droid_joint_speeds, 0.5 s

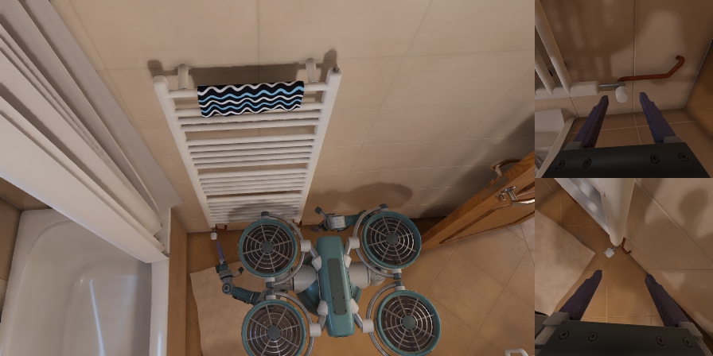R joints 83 20 -64 123 -103 105 55, 303 -13 507, 30 20 -93, 65 -76 5, 80. L joints -16 9 58 69 120 -52 -20, 273 489 300, 97 21 -7, -6 -5 -100, 57. Torso joints 24. Camera -270 303 2353, 41 -4 -91, -7 -100 1

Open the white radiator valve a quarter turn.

[0.00, 0.00, 0.00, 0.00, 0.00, 0.00, 0.00, 0.00, 0.11, 0.04, 0.03, -0.17, 0.04, -0.05, -0.10, 0.29, 0.000]
